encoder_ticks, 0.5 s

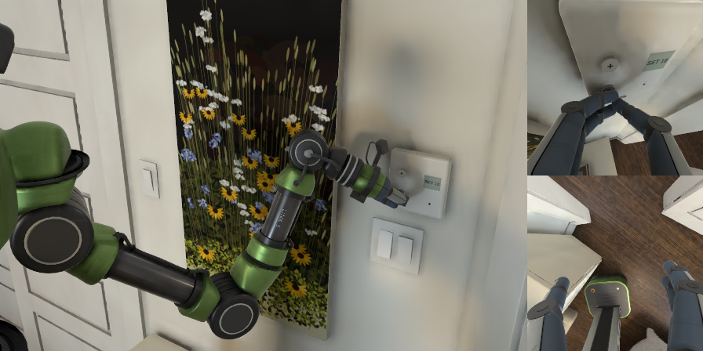R joints 11 18 69 45 -90 79, 591 -231 944, 8 7 -99, -5 -100 -8, 126, tips 0 -75 146, 12 74 147, -12 74 147. L joints 12 44 112 -150 96 -78, 728 332 1485, 74 34 -58, 42 -91 0, 0, tips 0 4 144, 12 -4 146, -12 -5 146. Torso joints 816. Camera 274 -558 1941, 18 91 -38, 98 -20 -1
2176,2258,2833,2556,1019,2951,126,0,-75,146,12,74,147,-12,74,147,2190,2551,3327,340,3139,1158,0,0,4,144,12,-4,146,-12,-5,146,816

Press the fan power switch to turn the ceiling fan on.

2176,2257,2836,2555,1018,2952,126,0,-75,146,12,74,147,-12,74,147,2170,2529,3371,324,3155,1176,0,0,3,144,12,-5,146,-12,-4,146,816
